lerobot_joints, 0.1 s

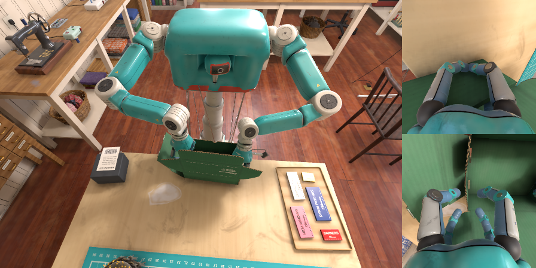R joints 71 36 -63 96 76 -92 27, 465 -106 1022, 5 3 -100, 72 69 6, 43, tips 0 -30 123, 28 0 122, 0 27 123, -30 0 122. L joints 61 40 -76 106 -139 75 123, 486 129 928, 46 -4 -89, 69 64 33, 13, tips 0 7 121, 7 0 120, 0 -19 121, -18 0 121. Torso joints 548. Base. Camera 831 6 1683, -58 -6 -81, -8 100 -2
{"right_j1.pos": 70.9, "right_j2.pos": 36.0, "right_j3.pos": -63.2, "right_j4.pos": 96.0, "right_j5.pos": 76.3, "right_j6.pos": -92.1, "right_j7.pos": 27.2, "right_grip.pos": 34, "right_thumb_x.pos": 0.0, "right_thumb_y.pos": -29.5, "right_thumb_z.pos": 122.9, "right_index_x.pos": 28.3, "right_index_y.pos": 0.0, "right_index_z.pos": 122.4, "right_middle_x.pos": 0.0, "right_middle_y.pos": 26.9, "right_middle_z.pos": 122.7, "right_ring_x.pos": -30.4, "right_ring_y.pos": 0.0, "right_ring_z.pos": 122.4, "left_j1.pos": 61.4, "left_j2.pos": 39.6, "left_j3.pos": -76.3, "left_j4.pos": 105.9, "left_j5.pos": -138.9, "left_j6.pos": 75.1, "left_j7.pos": 123.2, "left_grip.pos": 11, "left_thumb_x.pos": 0.0, "left_thumb_y.pos": 7.3, "left_thumb_z.pos": 120.8, "left_index_x.pos": 6.9, "left_index_y.pos": 0.0, "left_index_z.pos": 120.1, "left_middle_x.pos": 0.0, "left_middle_y.pos": -19.4, "left_middle_z.pos": 120.6, "left_ring_x.pos": -18.4, "left_ring_y.pos": 0.0, "left_ring_z.pos": 121.1, "t1.pos": 547.6, "forward.pos": 0.0, "left.pos": 0.0, "turn_left.pos": 0.0}

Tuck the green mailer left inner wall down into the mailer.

{"right_j1.pos": 69.2, "right_j2.pos": 42.7, "right_j3.pos": -58.5, "right_j4.pos": 107.9, "right_j5.pos": 77.6, "right_j6.pos": -91.3, "right_j7.pos": 32.8, "right_grip.pos": 37, "right_thumb_x.pos": 0.0, "right_thumb_y.pos": -30.1, "right_thumb_z.pos": 123.3, "right_index_x.pos": 30.6, "right_index_y.pos": 0.0, "right_index_z.pos": 123.7, "right_middle_x.pos": 0.0, "right_middle_y.pos": 29.8, "right_middle_z.pos": 122.9, "right_ring_x.pos": -30.5, "right_ring_y.pos": 0.0, "right_ring_z.pos": 123.5, "left_j1.pos": 60.7, "left_j2.pos": 39.2, "left_j3.pos": -76.6, "left_j4.pos": 105.1, "left_j5.pos": -139.8, "left_j6.pos": 74.2, "left_j7.pos": 123.1, "left_grip.pos": 0, "left_thumb_x.pos": 0.0, "left_thumb_y.pos": 2.2, "left_thumb_z.pos": 118.7, "left_index_x.pos": -0.2, "left_index_y.pos": 0.0, "left_index_z.pos": 116.1, "left_middle_x.pos": 0.0, "left_middle_y.pos": -14.1, "left_middle_z.pos": 118.6, "left_ring_x.pos": -11.2, "left_ring_y.pos": 0.0, "left_ring_z.pos": 117.9, "t1.pos": 547.7, "forward.pos": 0.0, "left.pos": 0.0, "turn_left.pos": 0.0}
